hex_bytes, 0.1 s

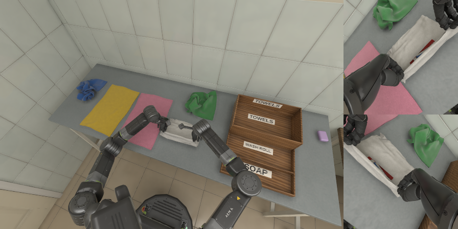R 66 947 408, -13 92 -36, 13 37 92, 0, tips 15 47 121, 18 59 126, 4 56 125, -12 51 122, -28 53 109. L -126 949 478, -14 92 -36, -51 -37 -77, 0, tips 16 -49 121, 17 -61 127, 4 -50 123, -12 -48 122, -28 -51 109. Base. Camera 1010, -6 84 54, 100 7 0

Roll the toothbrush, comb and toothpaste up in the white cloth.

7F084B7F78578277F8FFF8008008008008008008008008008008008008008008007F07B17FA7BD81D807FFF800800800800800800800800800800800800800800800800800800
